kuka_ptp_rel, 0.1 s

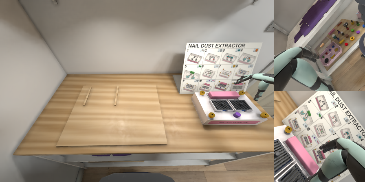R joints 16 72 20 96 104 -94 23, 486 -502 962, 1 0 -100, 98 18 1, 81, tips 12 -10 103, 18 90 104, 4 91 105. L joints -37 25 -17 81 39 9 -22, 70 331 469, 0 0 -100, -100 0 0, 81, tips 13 10 103, 18 -89 104, 3 -89 105. Torso joints 195. Base. Head 0 38. Camera 172 0 1312, 66 0 -75, 0 -100 0

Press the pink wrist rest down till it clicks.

R: PTP_REL {A1 0.17, A2 1.02, A3 1.71, A4 -3.96, A5 5.03, A6 -3.08, A7 -5.77}
L: PTP_REL {A1 0.16, A2 0.04, A3 -0.16, A4 -0.32, A5 -0.03, A6 0.19, A7 0.04}
SET_torso({t1 0.9})
